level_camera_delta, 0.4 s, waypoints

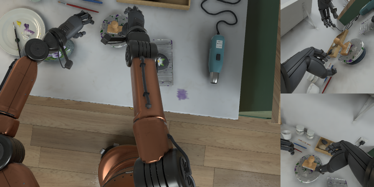R -49 748 294, -42 88 21, 34 -7 94, 60, tips 12 3 105, 18 75 106, 3 75 105, -11 76 103. L -186 826 309, 29 90 32, -60 43 -67, 36, tips 13 -15 104, 18 -64 105, 3 -64 105, -11 -64 103. Camera 922, 0 100 9, 100 0 0

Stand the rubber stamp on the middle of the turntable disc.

R509491489500500500499t500500500i500500500m500500500r500500500 L488485498500500500501t500501500i500500500m500500500r500500500
